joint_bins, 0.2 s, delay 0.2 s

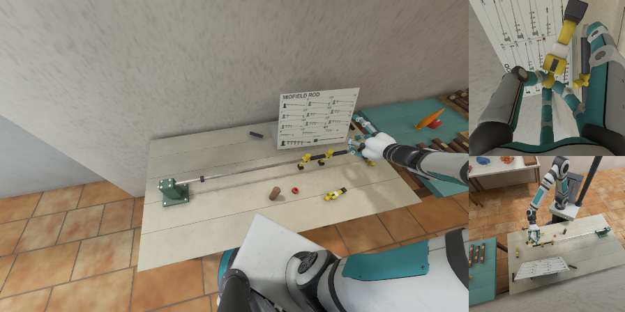R joints 20 7 125 80 44 127, 609 -21 1052, 66 48 -58, -74 58 -36, 15, tips 0 -16 146, 89 -29 145, 10 14 147, -8 12 145, -90 -30 145. Torso joints 630. Base. Camera 3 220 1564, 48 26 -84, 48 -88 0

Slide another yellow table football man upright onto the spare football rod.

137 147 124 157 145 141 1 128 128 128 128 128 128 128 128 128 128 128 128 128 128 128 128 128 128 128
